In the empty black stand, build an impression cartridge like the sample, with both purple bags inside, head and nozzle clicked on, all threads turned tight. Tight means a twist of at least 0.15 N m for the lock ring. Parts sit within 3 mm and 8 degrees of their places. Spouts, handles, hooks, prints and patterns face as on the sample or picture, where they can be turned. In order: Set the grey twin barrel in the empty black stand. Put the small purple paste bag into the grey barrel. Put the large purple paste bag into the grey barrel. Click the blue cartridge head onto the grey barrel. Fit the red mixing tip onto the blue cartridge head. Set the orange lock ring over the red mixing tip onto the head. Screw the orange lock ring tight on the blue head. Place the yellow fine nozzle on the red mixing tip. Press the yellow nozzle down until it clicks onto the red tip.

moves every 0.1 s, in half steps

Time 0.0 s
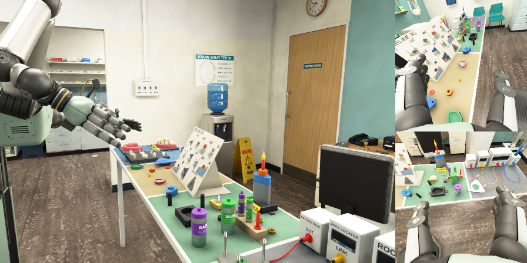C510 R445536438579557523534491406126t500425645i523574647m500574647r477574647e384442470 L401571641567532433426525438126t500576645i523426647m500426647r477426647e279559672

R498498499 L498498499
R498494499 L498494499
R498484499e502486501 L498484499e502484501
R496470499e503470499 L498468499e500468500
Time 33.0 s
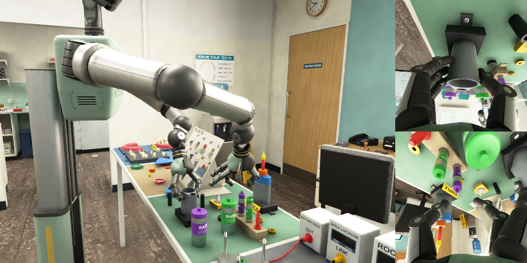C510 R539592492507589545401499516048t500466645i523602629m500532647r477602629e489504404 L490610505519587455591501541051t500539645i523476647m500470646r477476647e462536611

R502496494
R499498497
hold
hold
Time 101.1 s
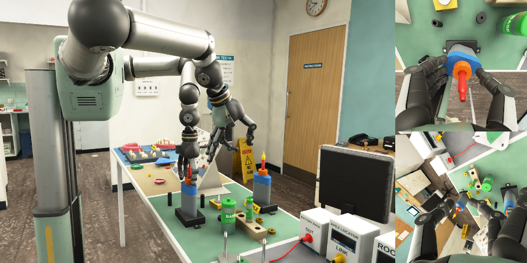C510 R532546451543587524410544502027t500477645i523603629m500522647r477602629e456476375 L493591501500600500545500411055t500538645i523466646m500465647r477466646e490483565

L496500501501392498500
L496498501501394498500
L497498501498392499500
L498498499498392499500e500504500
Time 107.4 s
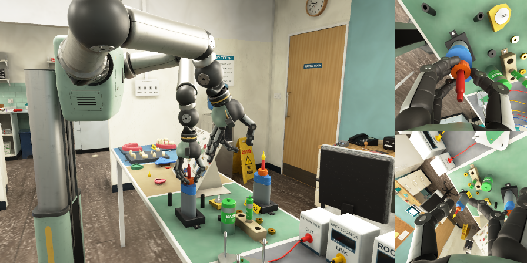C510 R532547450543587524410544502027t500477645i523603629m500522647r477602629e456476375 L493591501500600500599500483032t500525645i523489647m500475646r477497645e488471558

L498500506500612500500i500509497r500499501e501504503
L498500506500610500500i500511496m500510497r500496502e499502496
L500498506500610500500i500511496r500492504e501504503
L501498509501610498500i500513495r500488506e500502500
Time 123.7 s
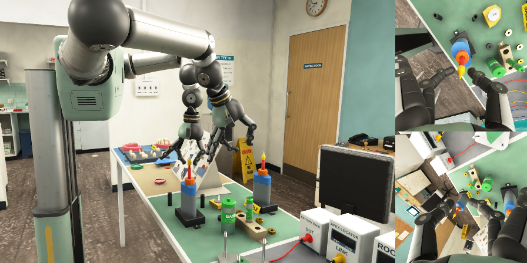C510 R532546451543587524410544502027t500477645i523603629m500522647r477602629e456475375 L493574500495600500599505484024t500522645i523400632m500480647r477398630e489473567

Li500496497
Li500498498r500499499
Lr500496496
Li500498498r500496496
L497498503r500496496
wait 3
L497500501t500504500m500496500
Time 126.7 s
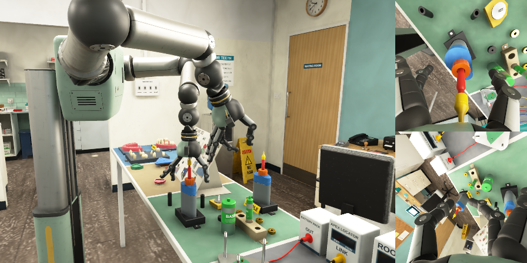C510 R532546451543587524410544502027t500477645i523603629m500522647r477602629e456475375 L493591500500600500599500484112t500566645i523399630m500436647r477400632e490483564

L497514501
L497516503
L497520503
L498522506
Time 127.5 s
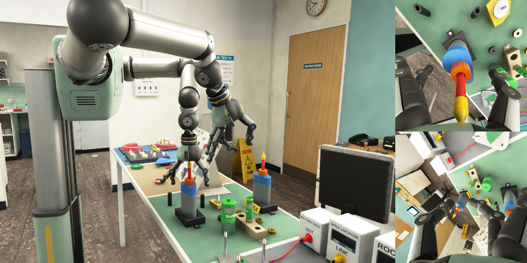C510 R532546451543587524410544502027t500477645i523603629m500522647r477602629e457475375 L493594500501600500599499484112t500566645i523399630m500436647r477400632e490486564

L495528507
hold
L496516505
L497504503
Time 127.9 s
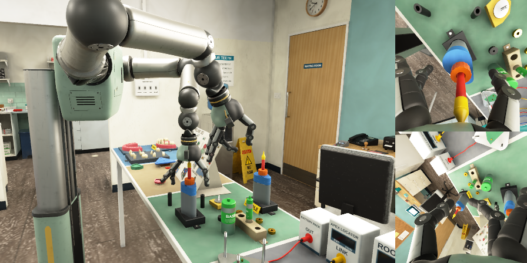C510 R532546451543587524410544502027t500477645i523603629m500522647r477602629e457476375 L493594500501600500599499484112t500566645i523399630m500436647r477400632e490486564

L497488503
L497476503
L496470501
L493476502e499480497
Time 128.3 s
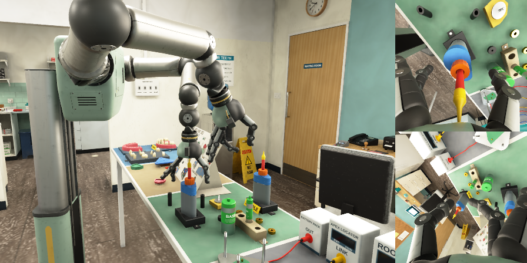C510 R533547451543587524410544502027t500477645i523603629m500522647r477602629e456476375 L493591500500600500599500484112t500566645i523399630m500436647r477400632e490483565

L495486502
hold
hold
hold
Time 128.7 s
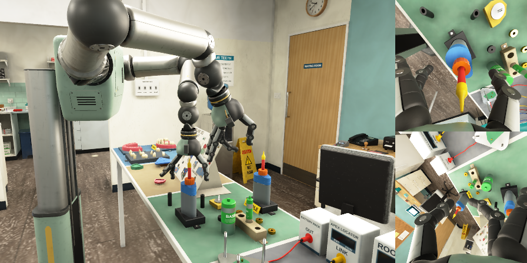C510 R532546451543587524410544502027t500477645i523603629m500522647r477602629e456475375 L493589500501600500599499484112t500566645i523399630m500436647r477400632e490481565

hold
hold
L497472503
L497442503
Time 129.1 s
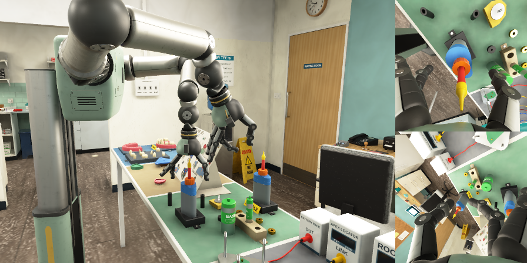C510 R532546451543587524410544502027t500477645i523603629m500522647r477602629e456475375 L493587500500600500599500484112t500566645i523399630m500436647r477400632e490480565

L497416501
L497406501
L492402499496500494500e485424514
L481412493491500488500e479418512
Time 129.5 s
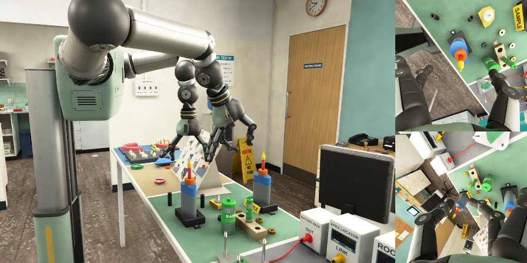C510 R532546451543587524410544502027t500477645i523603629m500522647r477602629e456475375 L492568500502600498599498484112t500566645i523399630m500436647r477400632e488467568

L466436482485500482500e483440513
L453460471481500476500
L447474464478500471500
L447482462478500473500
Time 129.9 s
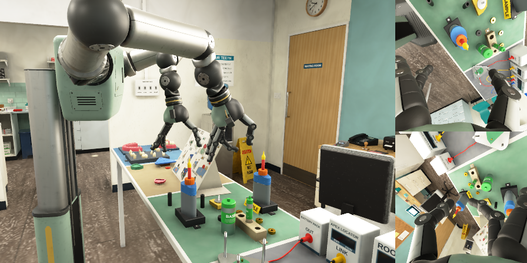C510 R532546451543587524410544502027t500477645i523603629m500522647r477602629e456475375 L484557494519597486597478486112t500566645i523399630m500436647r477400632e485458569

L452486468482500479500
L464490477488500485500
L479496488493500491500
L491498497
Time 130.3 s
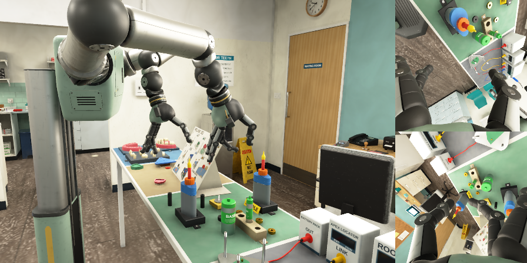C510 R532546450543587524410544502027t500477645i523603629m500522647r477602629e456475375 L477555487531592476593465489112t500566645i523399630m500436647r477400632e484456562

hold
hold
hold
hold
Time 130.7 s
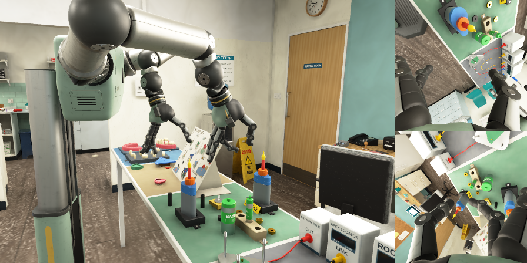C510 R532546451543587524410544502027t500477645i523603629m500522647r477602629e457475375 L477555488531592476593465489112t500566645i523399630m500436647r477400632e484456562

hold
hold
hold
hold
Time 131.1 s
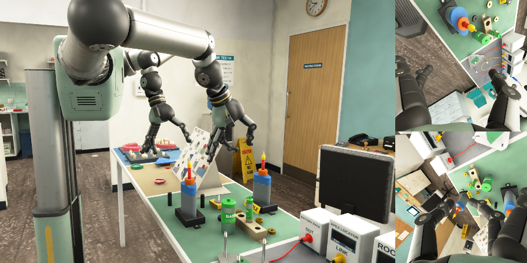C510 R532546451543587524410544502027t500477645i523603629m500522647r477602629e456475375 L477555487531592476593465489112t500566645i523399630m500436647r477400632e484456562

hold
hold
hold
hold
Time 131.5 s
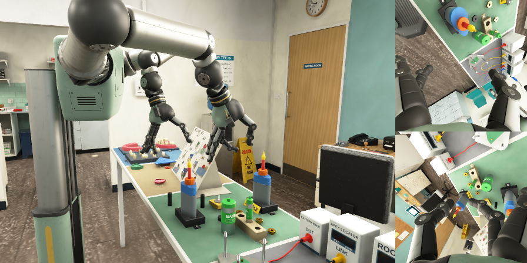C510 R532546451543587524410544502027t500477645i523603629m500522647r477602629e456475375 L477555488531592476593465489112t500566645i523399630m500436647r477400632e484456562

hold
hold
hold
hold
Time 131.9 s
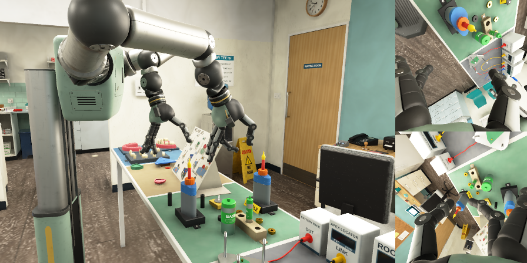C510 R532546451543587524410544502027t500477645i523603629m500522647r477602629e456475375 L477555488531592476593465489112t500566645i523399630m500436647r477400632e484456562

done
